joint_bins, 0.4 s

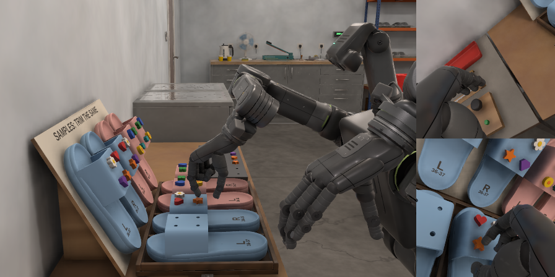R joints 132 6 -93 97 79 -98 107, 516 52 100, 0 0 -100, 95 -31 0, 15, tips 15 26 124, 15 68 126, 7 44 74, -10 40 66, -21 39 59. L joints 136 96 -68 123 99 -101 27, 358 420 185, 0 0 -100, -100 0 0, 96, tips 15 12 123, 21 -106 124, 4 -106 125, -13 -107 122, -28 -104 102. Torso joints 107. Base. Camera 530 908 432, -2 -97 -24, -100 2 0

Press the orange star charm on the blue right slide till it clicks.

121 127 124 131 121 131 133 41 128 128 128 128 128 128 128 128 128 128 128 128 128 128 128 128 128 128 127 127 128 128 255 128 128 128 128 128 128 128 128 128 128 128 128 128 128 128 128 128 128 128
